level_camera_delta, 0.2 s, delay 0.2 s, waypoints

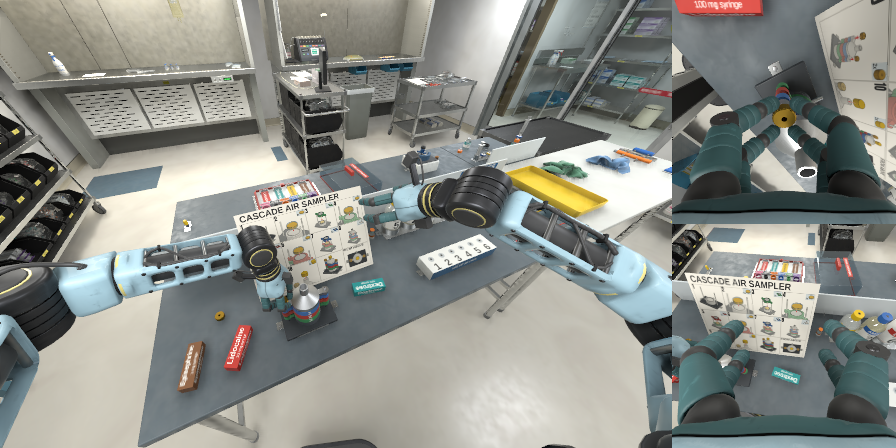R 110 317 418, -42 57 70, 86 0 51, 83, tips 19 -50 131, 19 49 131, -19 49 131, -19 -49 131. L -146 561 310, 6 100 3, 7 -3 100, 9, tips 19 13 131, 19 -12 131, -19 -12 131, -19 12 131. Base. Camera 698, 0 68 74, 100 0 0

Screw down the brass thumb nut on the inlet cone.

R499500500500500499499t500500500i500500500m500500500r500500500 L500495500492373496503t500501501i500498501m500497501r500502501 B500500500
